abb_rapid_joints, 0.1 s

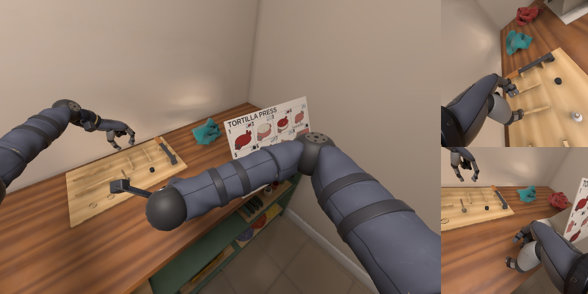R joints 87 -1 -96 113 44 -94 132, 404 151 116, 6 34 -94, 98 -18 0, 22, tips 15 21 124, 15 72 126, 6 43 74, -10 40 66, -21 39 60. L joints 81 48 -75 47 107 -65 -49, 681 410 113, 0 0 -100, -76 65 0, 35, tips 15 -22 124, 24 -72 126, 6 -72 126, -10 -40 66, -21 -39 59. Torso joints 699. Base. Head 0 40. Camera 136 0 560, 76 0 -65, 0 -100 0
T_ROB_R: MoveAbsJ [86.6,-1.3,-95.8,113.3,43.9,-94.4,132.1], vmax, fine, tool0;
T_ROB_R: g_MoveTo 21.8;
T_ROB_R: Set_thumb [15.1,20.9,124.1];
T_ROB_R: Set_index [15.4,72.2,125.6];
T_ROB_R: Set_middle [6.2,43.1,74.2];
T_ROB_R: Set_ring [-9.5,40.2,65.8];
T_ROB_R: Set_little [-20.9,38.8,59.6];
T_ROB_L: MoveAbsJ [80.5,48.2,-75.5,47.0,107.0,-64.7,-48.7], vmax, fine, tool0;
T_ROB_L: g_MoveTo 35.1;
T_ROB_L: Set_thumb [15.0,-21.9,124.4];
T_ROB_L: Set_index [23.6,-72.0,125.5];
T_ROB_L: Set_middle [6.2,-72.1,125.5];
T_ROB_L: Set_ring [-9.8,-40.0,66.0];
T_ROB_L: Set_little [-20.9,-39.3,59.5];
Set_torso [698.8];
Set_base [0.0,0.0,0.0];
Set_head [0.0,40.2];

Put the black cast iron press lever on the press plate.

T_ROB_R: MoveAbsJ [86.6,-1.5,-95.8,113.2,44.0,-94.5,132.1], vmax, fine, tool0;
T_ROB_R: g_MoveTo 21.5;
T_ROB_R: Set_thumb [15.4,20.3,124.2];
T_ROB_R: Set_index [15.3,71.9,125.6];
T_ROB_R: Set_middle [6.2,43.2,73.8];
T_ROB_R: Set_ring [-9.6,40.3,65.0];
T_ROB_R: Set_little [-20.7,38.7,59.6];
T_ROB_L: MoveAbsJ [80.4,48.4,-75.4,47.1,107.1,-64.6,-48.8], vmax, fine, tool0;
T_ROB_L: Set_thumb [14.9,-22.6,124.3];
T_ROB_L: Set_index [24.4,-71.9,125.5];
T_ROB_L: Set_middle [6.2,-72.4,125.5];
T_ROB_L: Set_ring [-9.8,-39.9,66.0];
T_ROB_L: Set_little [-21.4,-39.4,58.9];
Set_base [0.0,0.0,-4.9];
Set_head [-0.1,40.2];
